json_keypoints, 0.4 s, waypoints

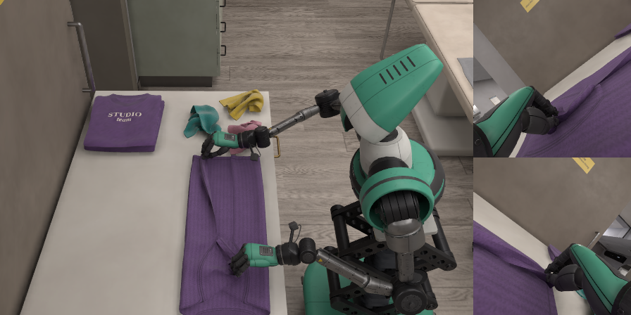R 632 -246 832, 65 0 -76, 76 1 65, 0, tips 14 42 125, 22 52 126, 3 50 126, -12 47 121, -28 49 110. L 514 249 836, 61 1 -79, -79 -1 -61, 0, tips 14 -40 125, 23 -51 126, 4 -50 127, -13 -47 122, -27 -49 109. Base. Camera 518 1216 2139, 0 -74 -67, -100 -1 1
{"right": {"points": [553.9, -245.8, 923.6, 624.0, -245.7, 825.7, 639.2, -245.5, 838.7], "thumb": [13.9, 41.6, 124.5], "index": [22.0, 51.6, 126.1], "middle": [2.5, 49.8, 126.5], "ring": [-12.3, 47.1, 121.5], "little": [-28.0, 49.1, 109.5]}, "left": {"points": [440.8, 248.6, 931.3, 506.4, 249.3, 830.3, 522.2, 249.5, 842.5], "thumb": [13.9, -39.6, 124.8], "index": [22.5, -50.9, 125.9], "middle": [4.1, -50.5, 127.0], "ring": [-12.6, -47.2, 121.9], "little": [-27.2, -49.2, 109.4]}, "base": [0.0, 0.0, 0.000]}

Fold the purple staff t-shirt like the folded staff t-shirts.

{"right": {"points": [551.7, -246.2, 923.2, 621.9, -246.2, 825.3, 637.1, -246.0, 838.3], "thumb": [20.6, 82.8, 100.4], "index": [18.1, 26.3, 113.5], "middle": [5.3, 35.9, 118.6], "ring": [-12.3, 47.7, 121.4], "little": [-27.9, 49.0, 109.5]}, "left": {"points": [438.2, 249.0, 930.5, 503.8, 249.2, 829.6, 519.6, 249.3, 841.8], "thumb": [20.7, -82.4, 100.6], "index": [18.0, -25.5, 112.4], "middle": [5.2, -35.1, 118.5], "ring": [-12.4, -47.6, 121.6], "little": [-27.5, -49.3, 109.4]}}
